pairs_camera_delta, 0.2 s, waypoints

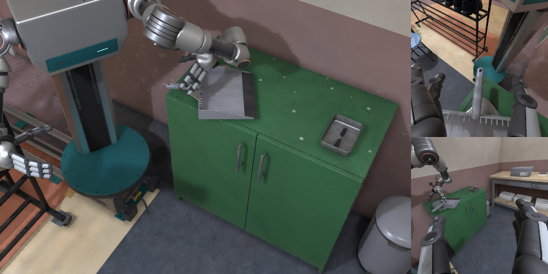R -438 33 1346, 97 -5 25, 19 77 -61, 126, tips 0 -75 145, 23 74 147, 0 74 147, -23 74 147. L -84 -235 1787, -79 43 44, -6 -77 64, 126, tips 0 74 146, 23 -98 133, 0 -73 147, -23 -96 134. Base. Camera 2180, 0 -63 -78

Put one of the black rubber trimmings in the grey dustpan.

L: position x=+20 y=+8 z=-6 rotation rx=+5.1 ry=-0.6 rz=-6.0 grip=-17 thumb thumb_x=+0 thumb_y=-10 thumb_z=-1 index index_x=+0 index_y=-4 index_z=-3 middle middle_x=+0 middle_y=+11 middle_z=+0 ring ring_x=+0 ring_y=-6 ring_z=-5 | base forward=+0 left=+0 turn_left=+0.0
